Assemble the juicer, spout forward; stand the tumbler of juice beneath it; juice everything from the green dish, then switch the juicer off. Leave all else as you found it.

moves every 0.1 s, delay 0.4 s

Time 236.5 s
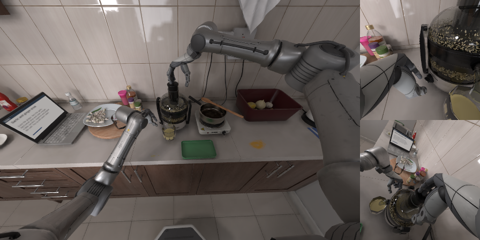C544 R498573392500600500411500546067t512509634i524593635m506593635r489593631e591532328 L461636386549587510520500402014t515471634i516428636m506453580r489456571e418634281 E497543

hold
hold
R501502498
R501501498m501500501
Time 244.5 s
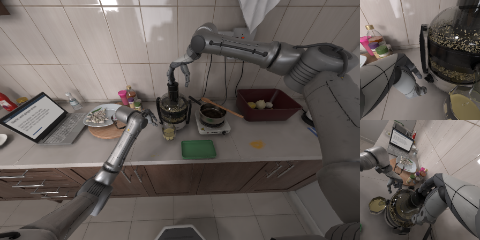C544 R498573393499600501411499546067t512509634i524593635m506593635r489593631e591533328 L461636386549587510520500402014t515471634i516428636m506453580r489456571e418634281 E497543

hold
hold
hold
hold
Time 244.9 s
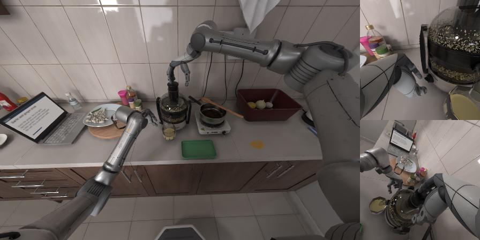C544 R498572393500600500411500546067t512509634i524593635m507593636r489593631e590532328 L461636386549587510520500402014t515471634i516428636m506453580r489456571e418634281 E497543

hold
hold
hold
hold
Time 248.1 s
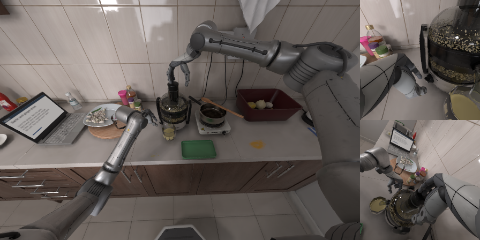C544 R498572392500600500411500546067t512509634i524593635m506593636r489593631e590532328 L461636386549587510520500402014t515471634i516428636m506453580r489456571e418634281 E497543

hold
hold
hold
hold
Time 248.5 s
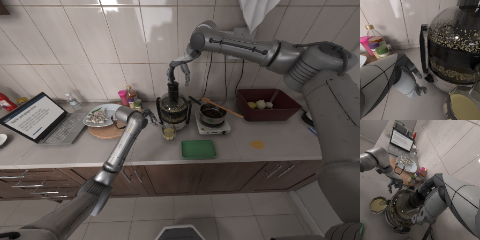C544 R498572392500600500411500546067t512509634i524593635m506593635r489593631e590532328 L461636386549587510520500402014t515471634i516428636m506453580r489456571e418634281 E497543

hold
hold
hold
hold
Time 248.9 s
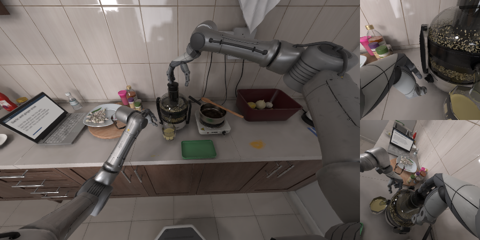C544 R498572392500600500411500546067t512509634i524593635m506593635r489593631e590532328 L461636386549587510520500402014t515471634i516428636m506453580r489456571e418634281 E497543

R500504499
R500510499
R500510498
R500506498
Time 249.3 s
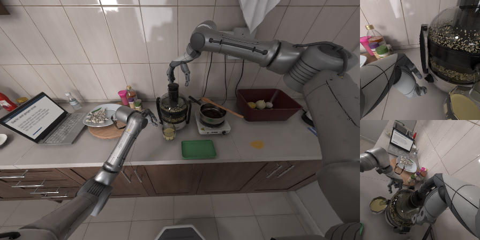C544 R498572392500600500411500546067t512509634i524593635m506593635r489593631e590532328 L461636386549587510520500402014t515471634i516428636m506453580r489456571e418634281 E497543

R500502499
R500502499
R500502499
R500502498
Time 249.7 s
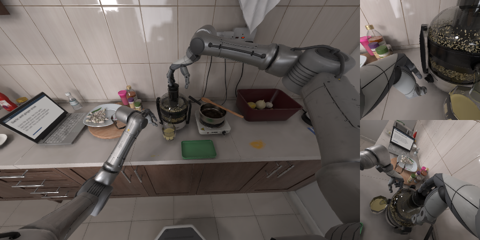C544 R498575392500600500411500546067t512509634i524593635m506593635r489593631e590534328 L461636386549587510520500402014t515471634i516428636m506453580r489456571e418634281 E497543

R500502498
hold
R501501499500500500500
hold
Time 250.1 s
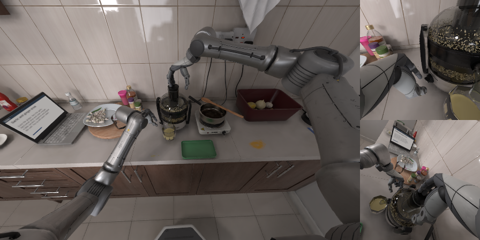C544 R498576393500600500411500546067t512509634i524593635m506593635r489593631e590535329 L461636386549587510520500402014t515471634i516428636m506453580r489456571e418634281 E497543

R500502499m500500501
Rm500501501
hold
Rm500501501
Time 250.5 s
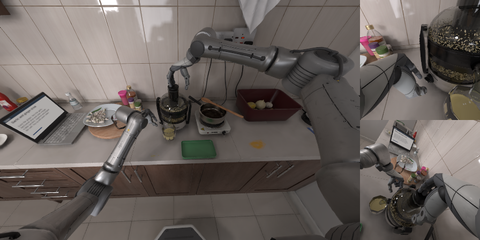C544 R498577393500600500411500546067t512509634i524593635m506592635r489593631e591535329 L461636386549587510520500402014t515471634i516428636m506453580r489456571e418634281 E497543

hold
hold
R501497498
R501493498m500501501
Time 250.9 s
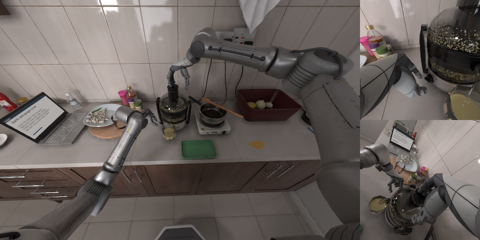C544 R498577393499600501411499546067t512509634i524592635m506592635r489593631e591535329 L461636386549587510520500402014t515471634i516428636m506453580r489456571e418634281 E497543

hold
Rm500499500
R500498498
hold
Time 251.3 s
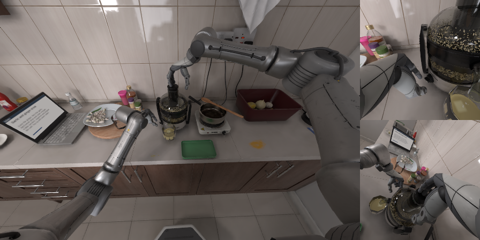C544 R498576392500600500411500546068t512509634i524592635m507593636r489593631e591535329 L461636386549587510520500402014t515471634i516428636m506453580r489456571e418634281 E497543

hold
hold
hold
hold
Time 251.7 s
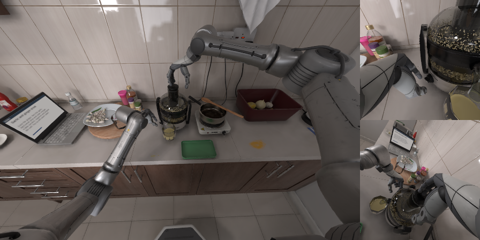C544 R498575392500600500411500546067t512509634i524592635m506593636r489593631e591534328 L461636386549587510520500402014t515471634i516428636m506453580r489456571e418634281 E497543

hold
hold
hold
hold
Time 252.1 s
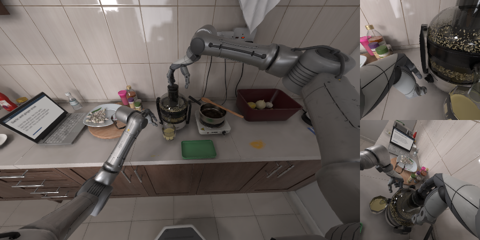C544 R498575392500600500411500546067t512509634i524592635m506593636r489593631e591534328 L461636386549587510520500402014t515471634i516428636m506453580r489456571e418634281 E497543

hold
hold
R500500498
R500503498
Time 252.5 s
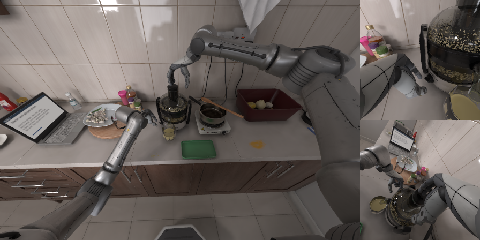C544 R498575392500600500411500546067t512509634i524592635m506593636r489593631e591534328 L461636386549587510520500402014t515471634i516428636m506453580r489456571e418634281 E497543

R500506498
R500505498
R500503498
R501503498
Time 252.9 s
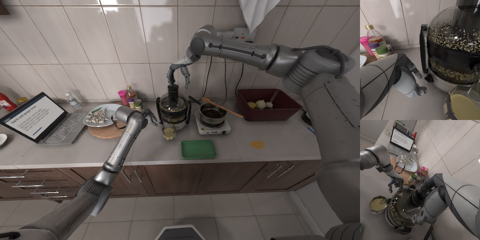C544 R498575392500600500411500546067t512509634i524592635m506593636r489593631e591534328 L461636386549587510520500402014t515471634i516428636m506453580r489456571e418634281 E497543

Rm500501500
R500503498
hold
hold
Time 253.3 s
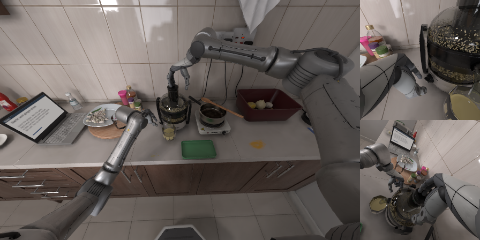C544 R498577392500600500411500546067t512509634i524592635m506592635r489593631e591535329 L461636386549587510520500402014t515471634i516428636m506453580r489456571e418634281 E497543

Ri501500501
hold
R501503499
hold
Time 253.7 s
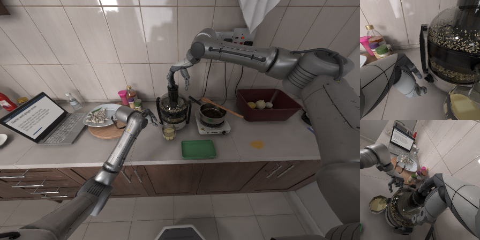C544 R498577392499600501411499546067t512509634i524592635m506592635r489593631e591536329 L461636386549587510520500402014t515471634i516428636m506453580r489456571e418634281 E497543

Ri499501500m500501501
hold
hold
R500499499
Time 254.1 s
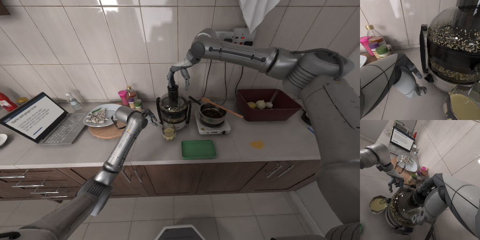C544 R498577392499600501411499546067t512509634i525592636m506593635r489593631e591536329 L461636386549587510520500402014t515471634i516428636m506453580r489456571e418634281 E497543

R500495499
R500495499
R500496498m500499500
hold
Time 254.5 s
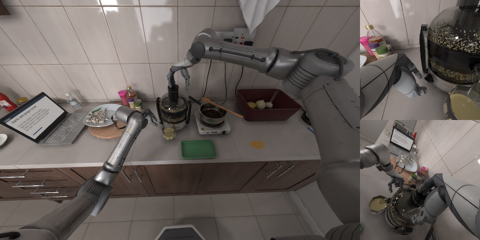C544 R498577392499600501411499546068t512509634i524593636m506593635r489593631e591536329 L461636386549587510520500402014t515471634i516428636m506453580r489456571e418634281 E497543

hold
hold
hold
hold
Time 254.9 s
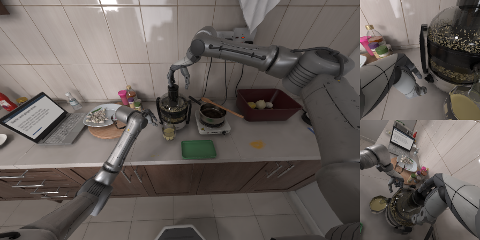C544 R498576392500600500411500546068t512509634i524593636m506593636r489593631e591535328 L461636386549587510520500402014t515471634i516428636m506453580r489456571e418634281 E497543

hold
hold
hold
hold
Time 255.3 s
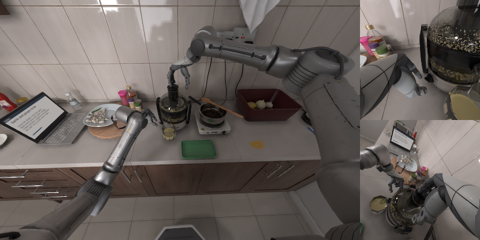C544 R498576392500600500411500546068t512509634i524593636m506593636r489593631e591535328 L461636386549587510520500402014t515471634i516428636m506453580r489456571e418634281 E497543

hold
hold
hold
hold
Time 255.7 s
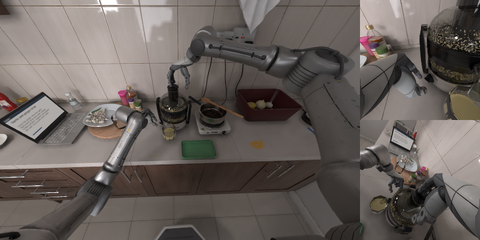C544 R498576392500600500411500546068t512509634i524593636m506593636r489593631e591535328 L461636386549587510520500402014t515471634i516428636m506453580r489456571e418634281 E497543

R500501499
R500503500
R500504499
R501503499
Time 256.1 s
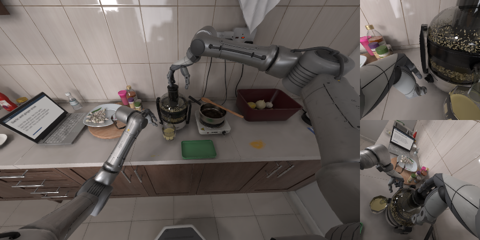C544 R498576392500600500411500546068t512509634i524593636m506593636r489593631e591535328 L461636386549587510520500402014t515471634i516428636m506453580r489456571e418634281 E497543

R501503499
hold
hold
hold
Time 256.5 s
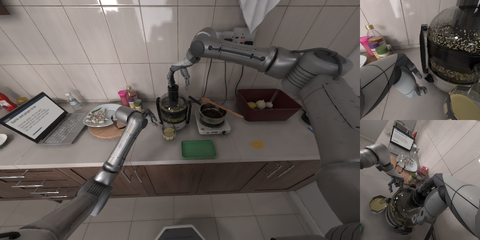C544 R498577392500600500411500546068t512509634i524593636m506593636r489593631e591536329 L461636386549587510520500402014t515471634i516428636m506453580r489456571e418634281 E497543

Rm500501500
hold
Ri501500500
hold
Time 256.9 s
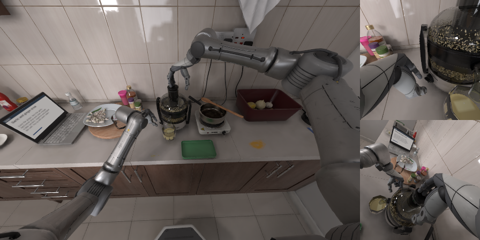C544 R498577393499600501411499546068t512509634i524593636m506593635r489593631e591536329 L461636386549587510520500402014t515471634i516428636m506453580r489456571e418634281 E497543

R500502498
Ri500501500
hold
hold
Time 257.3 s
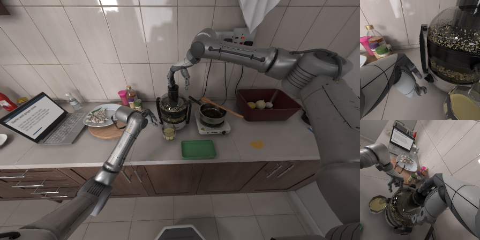C544 R498577393499600501411499546068t512509634i525592636m506593635r489593631e591536329 L461636386549587510520500402014t515471634i516428636m506453580r489456571e418634281 E497543

hold
Rm500499501
hold
R501499498
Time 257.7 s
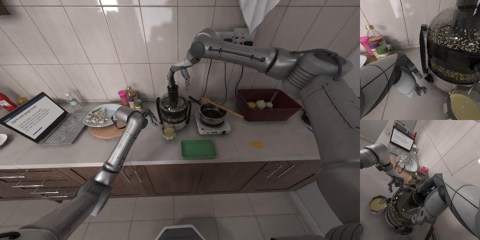C544 R498577393499600501411499546067t512509634i525592636m506593635r489593631e591536329 L461636386549587510520500402014t515471634i516428636m506453580r489456571e418634281 E497543

R501495498
R501494498
hold
hold
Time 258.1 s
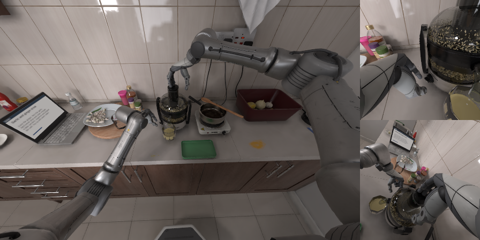C544 R498577393499600501411499546067t512509634i525593636m506593635r489593631e591536329 L461636386549587510520500402014t515471634i516428636m506453580r489456571e418634281 E497543

hold
hold
hold
hold
